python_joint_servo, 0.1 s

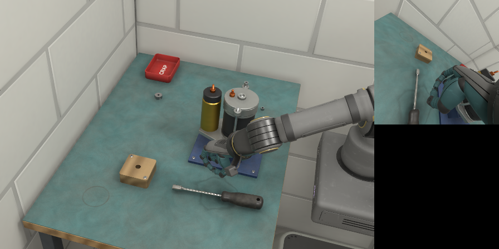R joints 77 -37 108 109 -1 43 72, 432 219 92, 2 0 -100, 85 -53 2, 2, tips 16 28 90, 17 46 92, 5 38 52. Torso joints 466. Base. Camera 320 977 901, 18 -73 -66, -96 -27 4
arm.servo_j([1.350, -0.648, 1.883, 1.905, -0.015, 0.753, 1.258])
arm.gripper.move(0.002)
arm.move_thumb(0.016, 0.028, 0.090)
arm.move_index(0.017, 0.046, 0.092)
arm.move_middle(0.005, 0.038, 0.052)
torso.move(0.466)
base.move(0.000, 0.000, 0.000)

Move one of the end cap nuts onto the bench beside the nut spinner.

arm.servo_j([1.465, -0.739, 2.072, 1.885, 0.038, 0.535, 1.177])
arm.gripper.move(0.000)
arm.move_thumb(0.017, 0.033, 0.088)
arm.move_index(0.017, 0.040, 0.088)
arm.move_middle(0.005, 0.037, 0.053)
